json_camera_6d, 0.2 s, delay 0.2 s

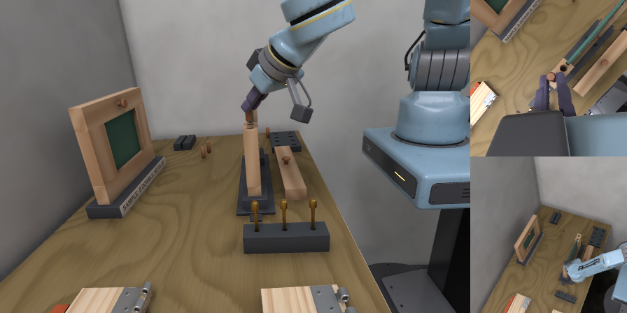R 27 -97 513, -44 52 73, 68 -33 65, 11. Base. Camera 328, -9 -92 -37
{"arm": {"position": [0.027, -0.097, 0.513], "rotation": [-0.582, -0.785, 0.212, 0.683, -0.331, 0.651], "gripper": 0.011}, "base": [0.000, 0.000, 0.000]}

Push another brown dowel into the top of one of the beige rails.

{"arm": {"position": [0.027, -0.094, 0.514], "rotation": [-0.585, -0.783, 0.213, 0.683, -0.333, 0.651], "gripper": 0.000}, "base": [0.000, 0.000, 0.000]}
